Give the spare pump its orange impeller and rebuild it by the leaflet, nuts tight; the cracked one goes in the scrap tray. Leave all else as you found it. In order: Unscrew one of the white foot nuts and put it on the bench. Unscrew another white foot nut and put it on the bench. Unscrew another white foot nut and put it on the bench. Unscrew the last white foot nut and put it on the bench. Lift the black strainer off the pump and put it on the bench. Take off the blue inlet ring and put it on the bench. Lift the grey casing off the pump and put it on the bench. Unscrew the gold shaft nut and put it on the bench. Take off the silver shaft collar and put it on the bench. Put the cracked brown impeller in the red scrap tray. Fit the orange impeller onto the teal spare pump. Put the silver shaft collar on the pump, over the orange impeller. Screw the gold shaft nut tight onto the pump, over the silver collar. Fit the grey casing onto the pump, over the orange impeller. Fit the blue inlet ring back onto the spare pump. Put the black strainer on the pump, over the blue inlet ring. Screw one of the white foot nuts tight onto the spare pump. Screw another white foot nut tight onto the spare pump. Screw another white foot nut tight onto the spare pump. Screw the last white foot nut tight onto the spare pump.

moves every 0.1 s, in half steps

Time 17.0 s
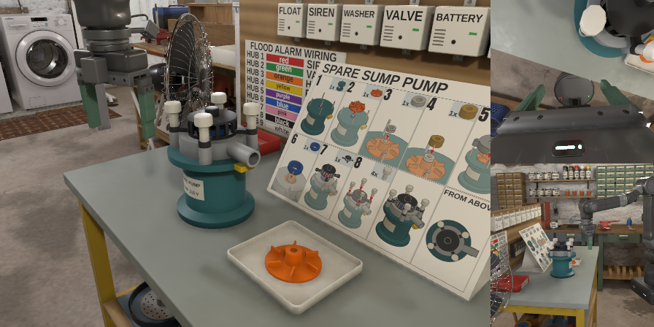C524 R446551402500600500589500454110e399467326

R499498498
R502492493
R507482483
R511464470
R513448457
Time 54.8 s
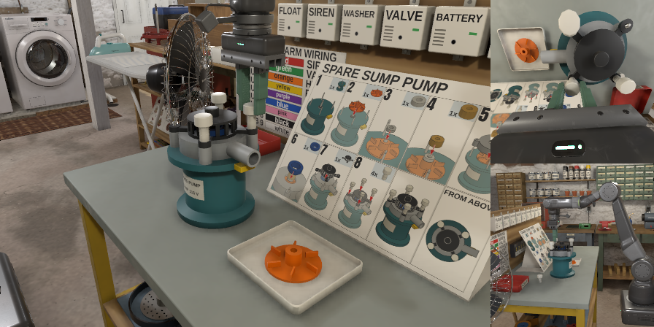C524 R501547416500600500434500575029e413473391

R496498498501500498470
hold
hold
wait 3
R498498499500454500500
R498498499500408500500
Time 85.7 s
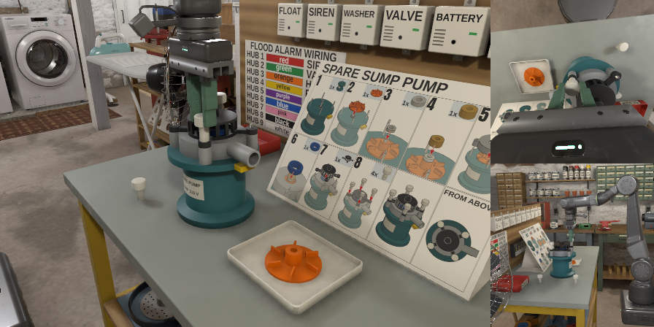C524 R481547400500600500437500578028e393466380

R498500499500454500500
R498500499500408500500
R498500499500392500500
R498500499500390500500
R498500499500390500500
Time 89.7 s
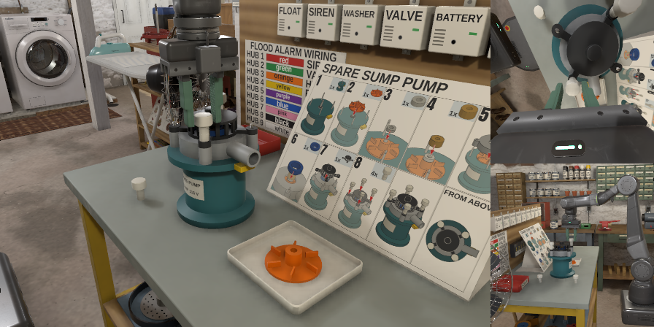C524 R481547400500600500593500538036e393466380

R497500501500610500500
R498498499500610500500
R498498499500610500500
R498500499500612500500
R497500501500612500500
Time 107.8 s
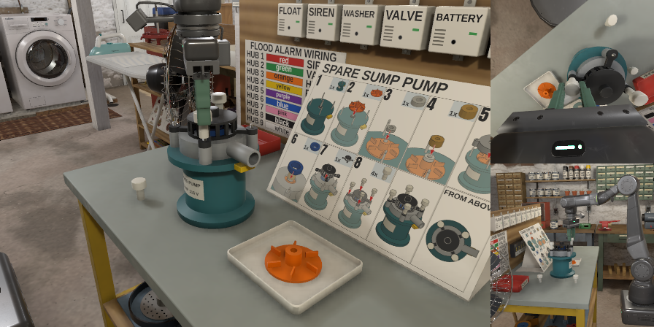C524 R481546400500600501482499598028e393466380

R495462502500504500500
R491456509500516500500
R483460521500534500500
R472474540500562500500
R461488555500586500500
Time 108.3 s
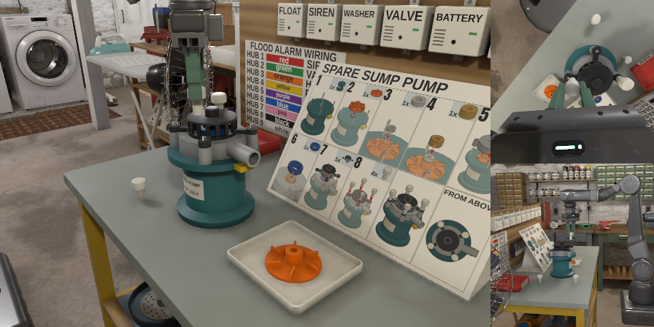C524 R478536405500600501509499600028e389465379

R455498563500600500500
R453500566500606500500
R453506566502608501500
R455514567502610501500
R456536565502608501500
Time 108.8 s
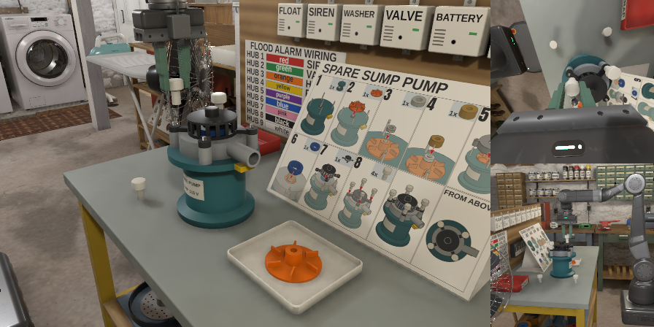C524 R466538422501600500587499548028e384464380

R457564564502604501500
R459588558502596501500
R464602554502586501500
R466608548502578501500
R469610543502574501500
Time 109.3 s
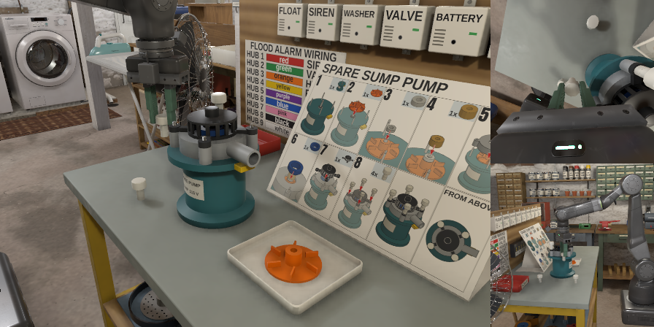C524 R455561438500600500594500465028e387466387

R472608540500568500500
R477600535500558500500
R482582525502540501500
R490562513503524499500
R494544504503512499500
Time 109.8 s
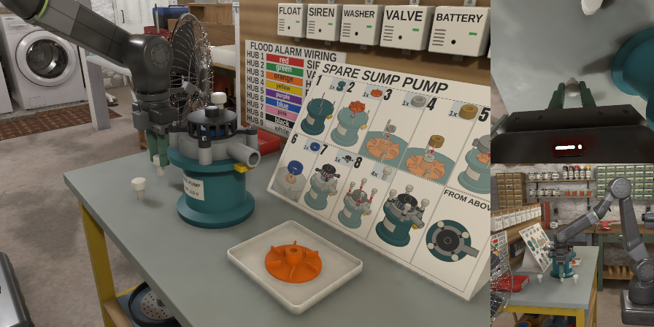C524 R450586446500600500569500428028e394470400

R497530501500504500500
R498514499
hold
hold
R499500497500500500511
hold
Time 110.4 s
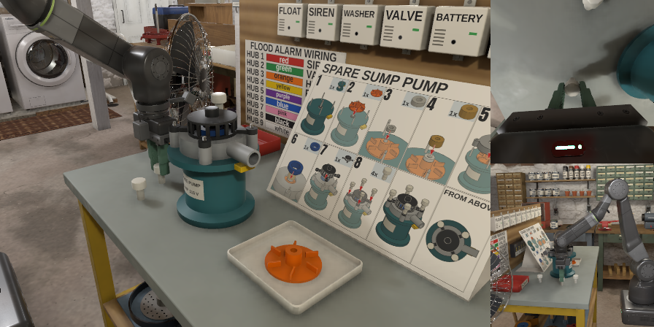C524 R449590446500600500568500426028e396471402

hold
hold
hold
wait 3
R500478500
R500458500500502500500
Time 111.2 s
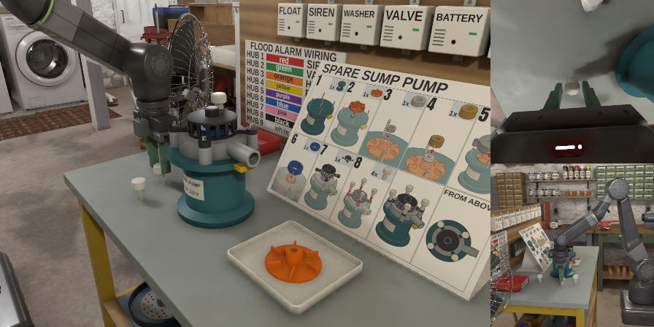C524 R450587446500600500567500426039e395470401

R504446497500510500500
R509440495500524500505
R521430492500554500500
R532422489500582500500
R540416486500600500500
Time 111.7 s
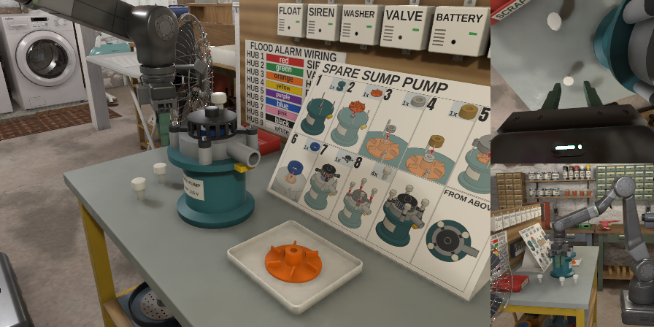C524 R455569445500600500526500403044e391468394

R543412485500608500500
R544410486500610500500
R544410486500610500500
R543416485500610500500
R543426485500612500500
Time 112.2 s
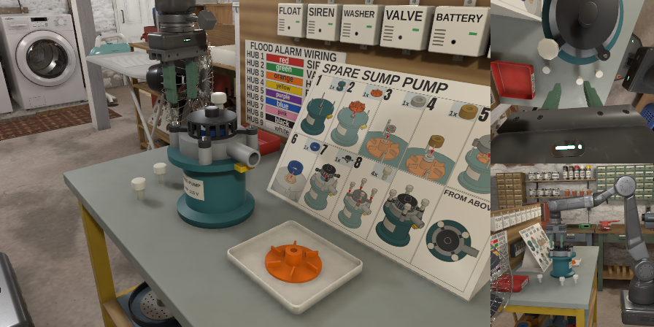C524 R467546441500600500430500429044e392467390

R542442487500612500500
R542458487500610500500
R544476486500610500500
R544488486500610500500
R540494486500604500500
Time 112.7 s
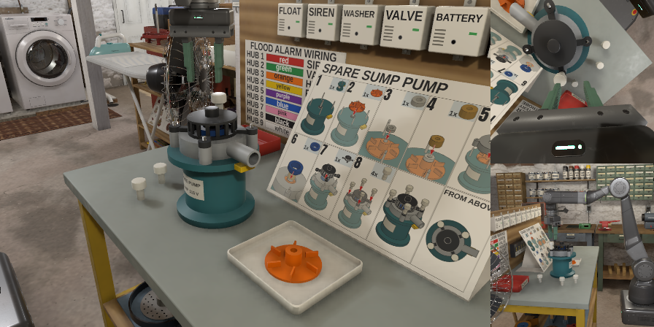C524 R479537437500600501403500524044e398469392

R535498488500594500500
R527498490500572500500
R516500494498548499500
R508498497499524497500
R501498498
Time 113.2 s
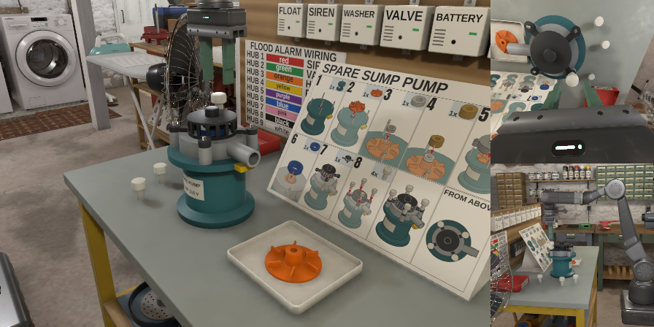C524 R485537436500600500425500567044e403470394

hold
hold
R496518498
R496536498
R498542499
R498536499
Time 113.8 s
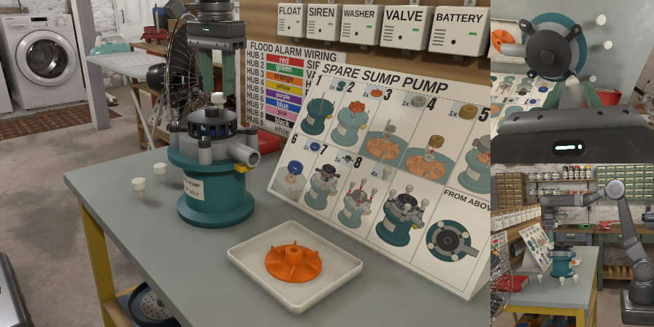C524 R485544436500600500425500566044e403471394

R498522499
hold
hold
R498498499500500500460
R498498499500500500460
R498498499500500500460
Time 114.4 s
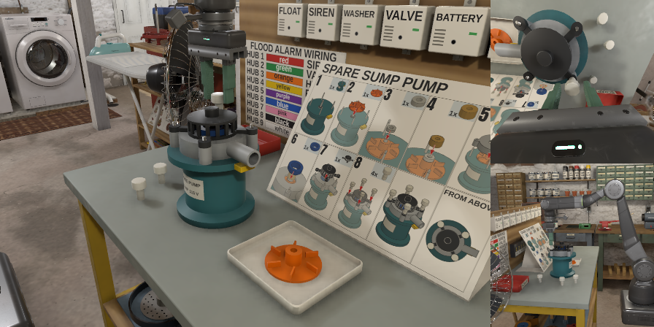C524 R485547436500600500425500566038e403471394

R498498499500500500462
hold
hold
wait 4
R498498499500454500500
R498498499500408500500
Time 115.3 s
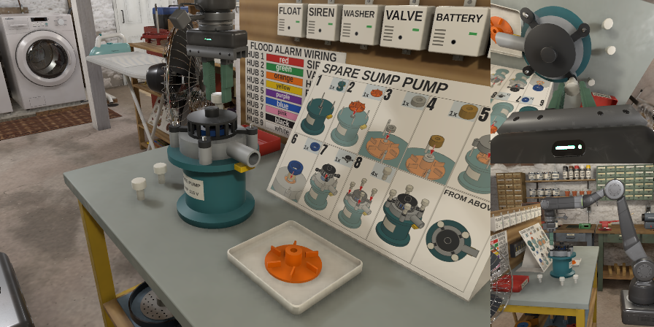C524 R485547436500600500412500547028e403471394

R498498499500390500500
R498498499500390500500
R498498499500390500500
R498498499500390500500
R496498498500390500500
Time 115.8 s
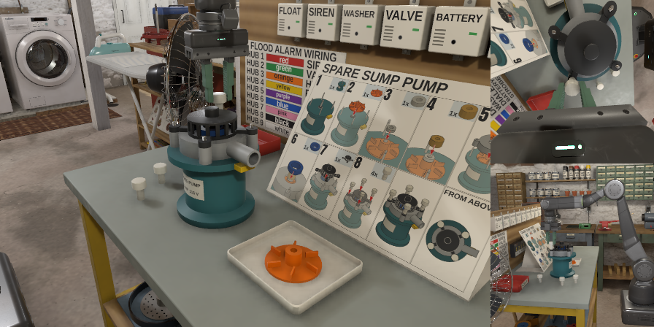C524 R485547436500600500414500449028e403471394

R496498498500390500500
R496498498500388500500
R496498498500388500500
R496498498500390500500
R496498498500390500500
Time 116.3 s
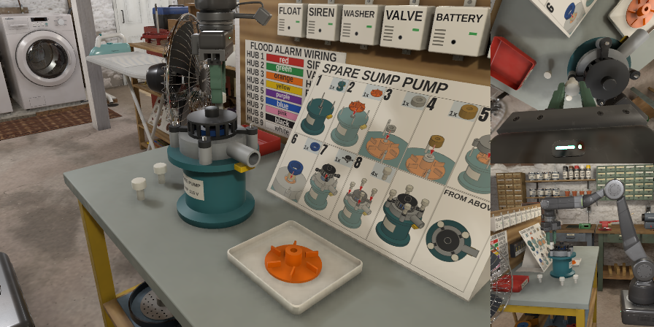C524 R485546436500600500500500400028e403471394

R496498498500390500500
R496498498500390500500
R496498498500390500500
R496498498500390500500
R496498498500388500500
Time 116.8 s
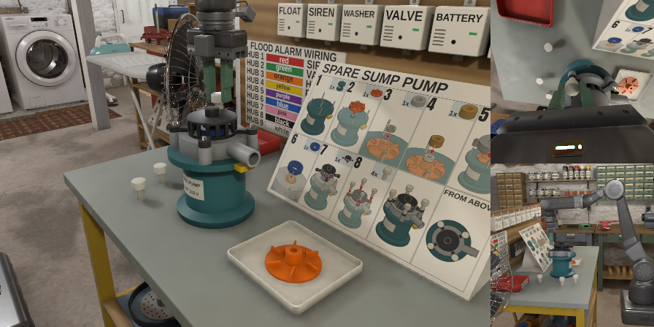C524 R485546436500600500586500449028e403471394

R496498498500388500500
R496498498500390500500
R496498498500390500500
R497500496500390500500
R497500496500390500500
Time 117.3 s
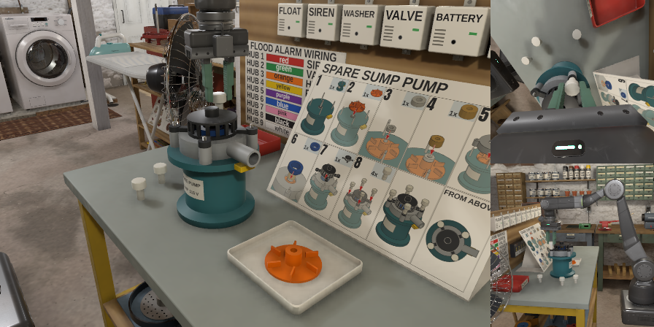C524 R485546436500600500588500548028e403471394

R498500499500390500500
R498500499500388500500
R498500499500388500500
R498500499500390500500
R498500499500390500500
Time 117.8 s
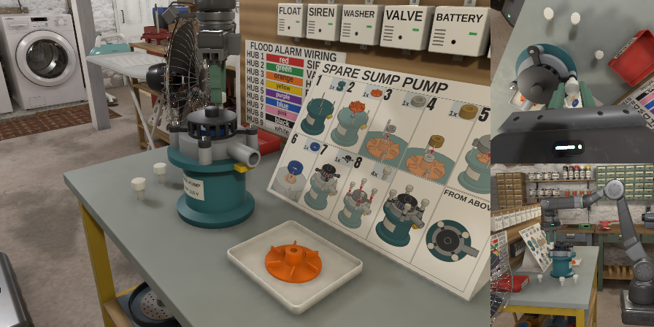C524 R485546436500600500503500600028e404471395

R498500499500398500510
R498500499500436500508
R498500499500476500500
hold
hold
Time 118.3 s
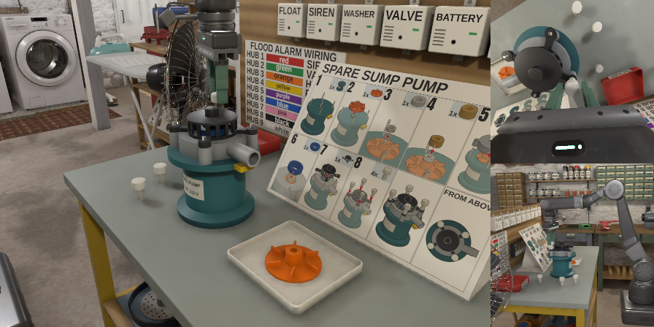C524 R485547436500600500465500594036e404471395

hold
R497498496500508500500
R497498496500546500500
R498498499500588500500
R498498499500606500500
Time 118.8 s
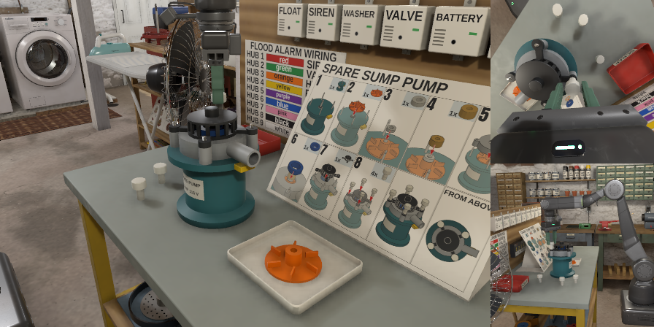C524 R485547436500600500508500600036e404471395

R498498499500610500500
R498498499500610500500
R498498499500610500500
R498498499500610500500
R498498499500610500500
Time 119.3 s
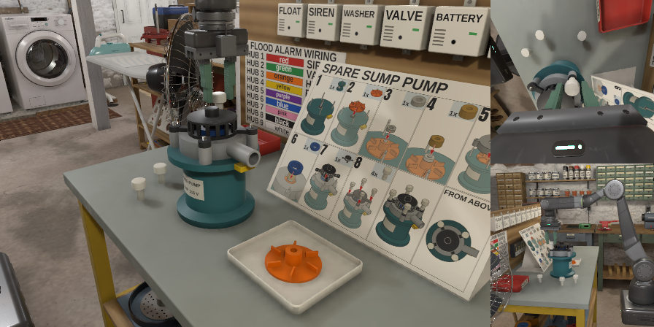C524 R485546436500600500590500544036e404471394

R498498499500610500500
R496500498500612500500
R496500498500612500500
R498498499500610500500
R498498499500610500500
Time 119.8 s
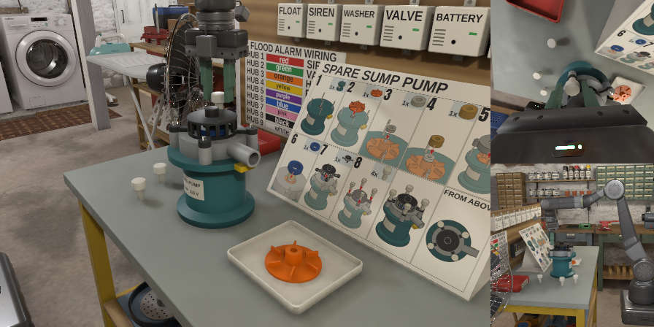C524 R485546436500600500584500445036e403471394

R498498499500610500500
R498498499500610500500
R499498497500610500500
R499500497500610500500
R498500499500610500500
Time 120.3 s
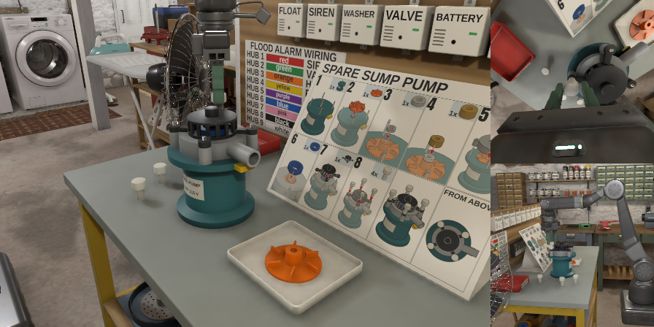C524 R485546436500600500506500400036e403471394

R498498499500610500500
R498498499500610500500
R496498498500610500500
R496498498500610500500
R498498499501610498500
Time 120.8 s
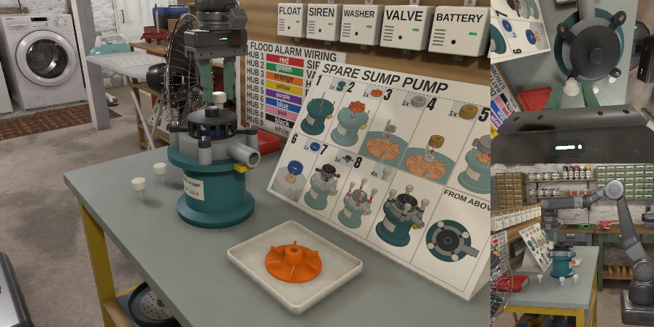C524 R485546436500600500412500452036e404471395

R498498499501612498500
R498498499500612500500
R498500499502610501500
R498500499500610500500
R496498498500602500500
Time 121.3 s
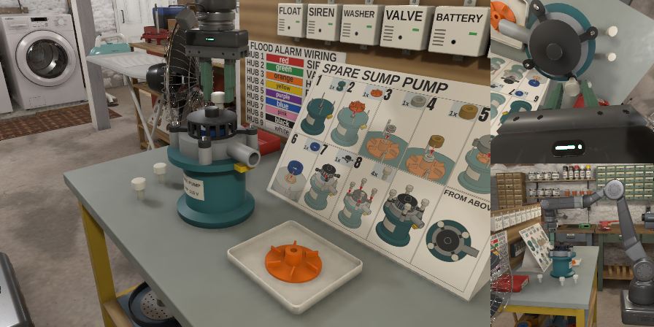C524 R485546436500600500414500551036e404471394

R498498499500564500500
R499498497500524500500
hold
hold
R498498499501498498485
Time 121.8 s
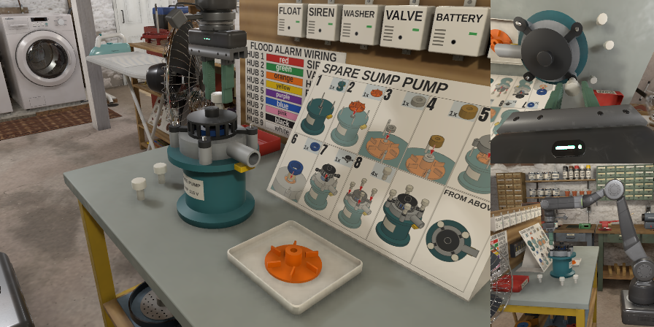C524 R485546436500600500425500566036e404471394

hold
R498498499500500500500
hold
hold
hold
R498500499500492500500
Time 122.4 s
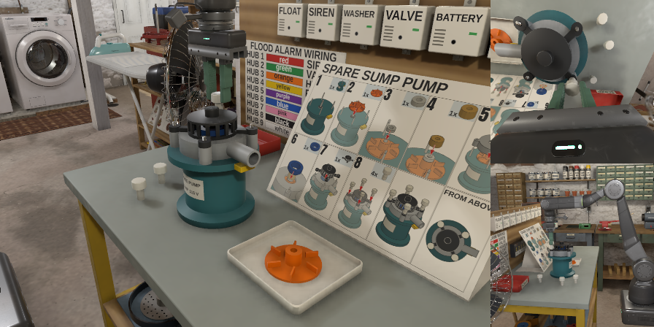C524 R485546436500600500425500566028e403471394

R498500499500454500490
R498500499500412500500
R498500499500394500500
R498500499500390500500
R498500499500390500500
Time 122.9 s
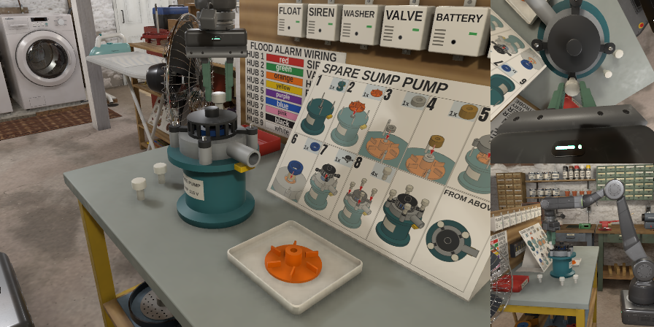C524 R485546436500600500401500487028e404471394

R498500499500390500500
R498500499500390500500
R498500499500390500500
R496500498500390500500
R496500498500388500500
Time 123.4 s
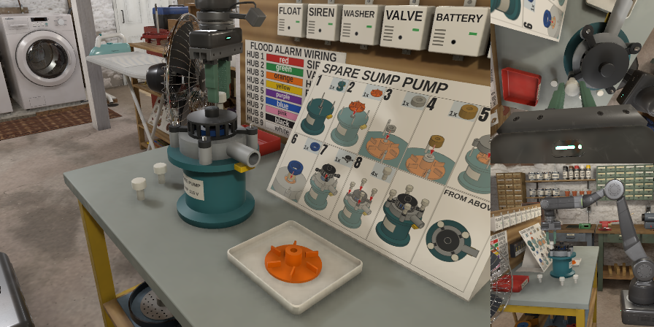C524 R485546436500600500460500408028e404471395

R496500498500388500500
R496500498500390500500
R496500498500390500500
R496500498500390500500
R496500498500390500500
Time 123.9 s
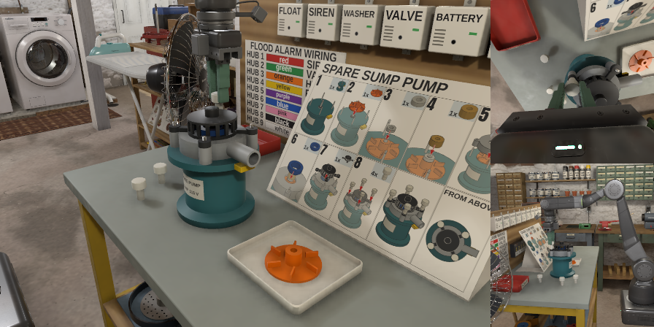C524 R485546436500600500558500419028e404471395

R496500498500390500500
R496500498500390500500
R497500496500388500500
R497500496500388500500
R497500496500390500500
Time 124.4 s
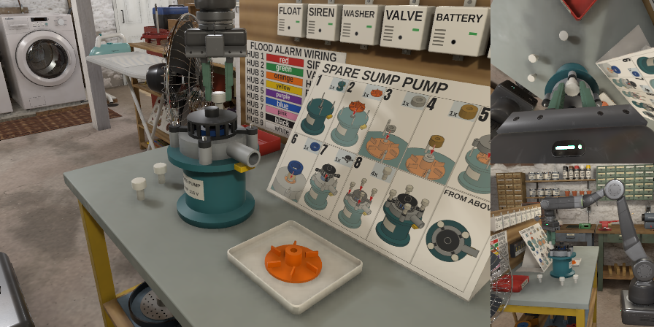C524 R485546436500600500600500509028e403471394

R497500496500390500500
R497500496500390500500
R497500496500390500500
R499500497500390500500
R499500497500390500500
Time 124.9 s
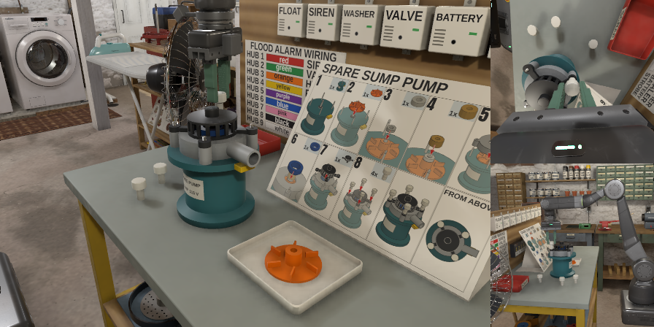C524 R485546436500600500544500590028e403471394

R499500497500390500500
R499500497500390500500
R499500497500396500510
R499502497500434500508
hold
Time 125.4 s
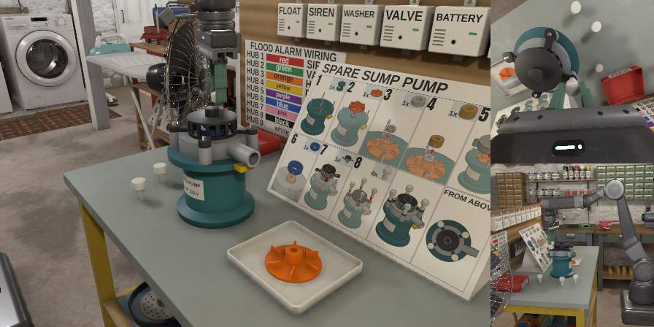C524 R485546436500600500465500594030e403471394

hold
R498500499500500500500
hold
R498498499500508500500
R498498499500546500500
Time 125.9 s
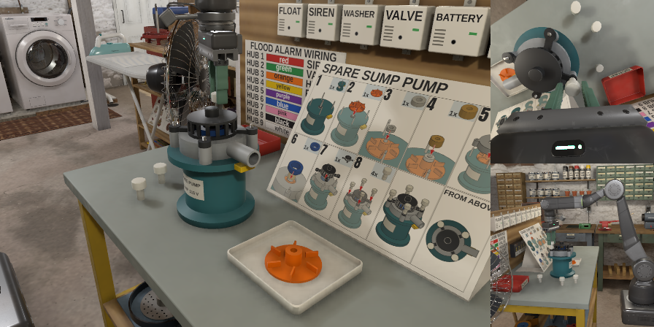C524 R485547436500600500471500596036e404471394

R498498499500588500500
R498498499500606500500
R498498499500610500500
R496498498500610500500
R496498498500610500500
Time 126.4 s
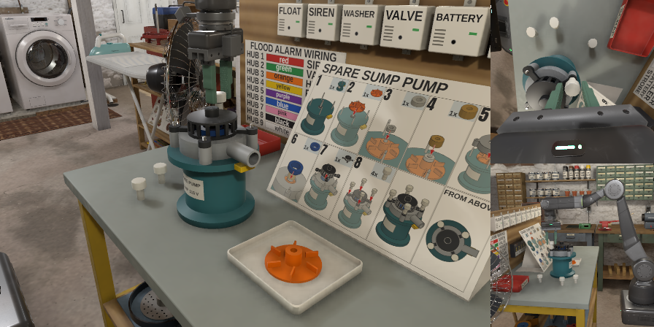C524 R485546436500600500564500577036e404471394

R498498499500610500500
R498498499500610500500
R498498499500612500500
R498498499500612500500
R498500499500610500500
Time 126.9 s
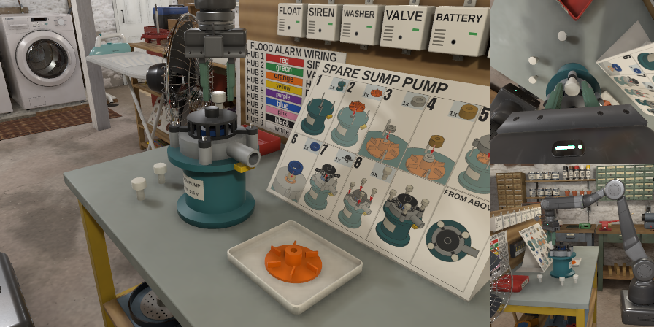C524 R485546436500600500599500484036e403471394

R498500499500610500500
R498498499500610500500
R498498499500610500500
R496498498500610500500
R496500498500610500500
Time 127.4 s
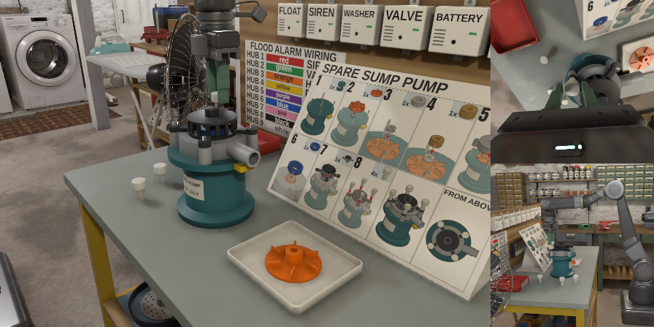C524 R485546436500600500537500407036e403471394

R499498497502610501500
R499498497502610501500
R498498499500610500500
R497500501500610500500
R498500499500610500500
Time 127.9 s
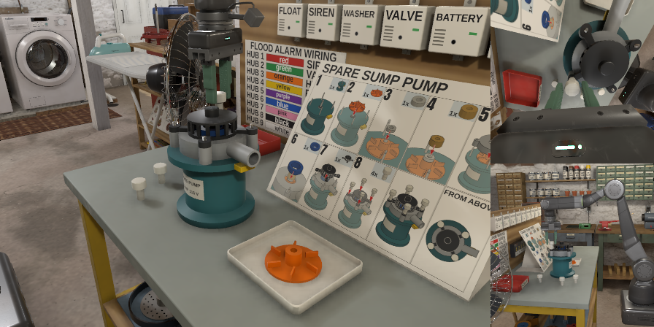C524 R485547436500600500439500421036e403471394

R499498497500612500500
R498498499500612500500
R498498499500610500500
R498498499500610500500
R498498499500610500500
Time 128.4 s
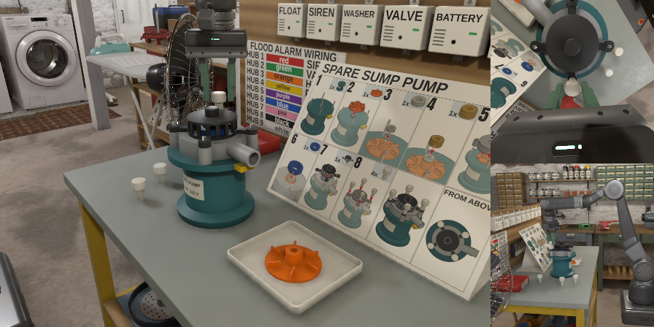C524 R485546436500600500401500513036e404471395

R496498498500610500500
R496498498501602498500
R498498499501564498500
R498498499500524500500
hold
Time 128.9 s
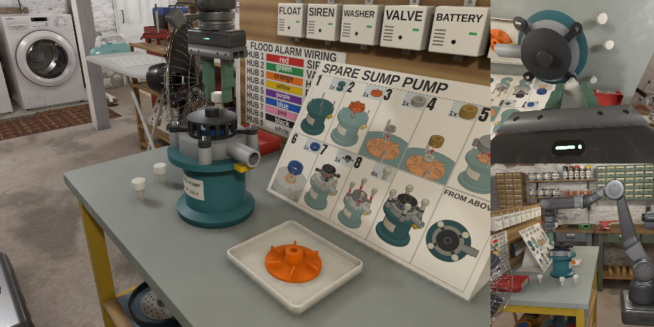C524 R485546436500600500425500567036e403471394

hold
R498500499500498500485
hold
hold
hold
